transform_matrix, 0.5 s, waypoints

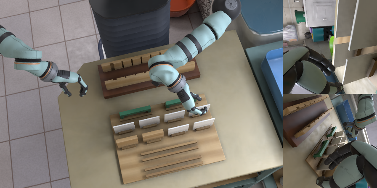R 463 -265 166, 34 -3 -94, 9 100 0, 26, tips 13 20 105, 18 58 106, 4 59 105. L 579 134 104, 0 69 -72, -100 0 0, 25, tips 13 -20 105, 17 -59 106, 3 -58 105. Base. Camera 974 -102 1232, -39 4 -92, 22 97 -5
right matrix: -0.936 0.087 0.341 0.463 0.083 0.996 -0.025 -0.265 -0.342 0.004 -0.940 0.166; gripper: 0.026; thumb: 0.013 0.020 0.105; index: 0.018 0.058 0.106; middle: 0.004 0.059 0.105
left matrix: 0.004 -1.000 0.001 0.579 -0.722 -0.002 0.692 0.134 -0.692 -0.003 -0.722 0.104; gripper: 0.025; thumb: 0.013 -0.020 0.105; index: 0.017 -0.059 0.106; middle: 0.003 -0.058 0.105
base: 0.000 0.000 0.000

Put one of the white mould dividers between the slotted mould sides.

right matrix: -0.936 0.086 0.341 0.463 0.083 0.996 -0.025 -0.265 -0.342 0.005 -0.940 0.166; gripper: 0.027; thumb: 0.013 0.019 0.105; middle: 0.004 0.058 0.105
left matrix: 0.002 -1.000 0.000 0.580 -0.720 -0.002 0.694 0.133 -0.694 -0.002 -0.720 0.082; gripper: 0.017; thumb: 0.013 -0.026 0.104; index: 0.017 -0.054 0.105; middle: 0.003 -0.055 0.105
